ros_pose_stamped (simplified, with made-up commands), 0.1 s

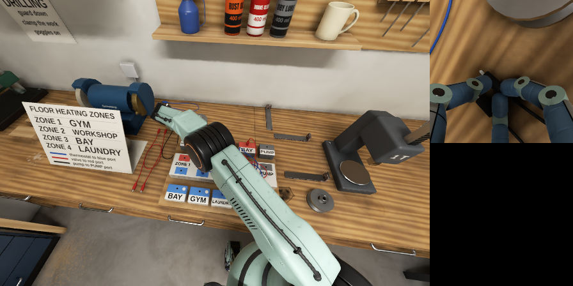R 605 496 14, 53 1 -85, -85 -2 -53, 9, tips 0 -21 147, 9 2 144, -7 2 142. Base. Camera 41 219 675, 57 7 -82, 13 -99 0
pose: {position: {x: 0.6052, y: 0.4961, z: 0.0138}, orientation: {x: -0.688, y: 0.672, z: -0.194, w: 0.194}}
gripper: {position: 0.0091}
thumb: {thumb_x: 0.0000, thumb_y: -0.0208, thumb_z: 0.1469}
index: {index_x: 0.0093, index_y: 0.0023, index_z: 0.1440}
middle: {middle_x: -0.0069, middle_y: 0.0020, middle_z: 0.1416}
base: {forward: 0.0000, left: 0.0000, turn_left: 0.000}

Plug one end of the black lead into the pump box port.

pose: {position: {x: 0.6052, y: 0.4961, z: 0.0129}, orientation: {x: -0.688, y: 0.672, z: -0.194, w: 0.194}}
gripper: {position: 0.0000}
thumb: {thumb_x: 0.0000, thumb_y: -0.0200, thumb_z: 0.1466}
index: {index_x: 0.0024, index_y: 0.0021, index_z: 0.1413}
middle: {middle_x: 0.0003, middle_y: 0.0008, middle_z: 0.1381}
base: {forward: 0.0000, left: -0.0001, turn_left: 0.000}
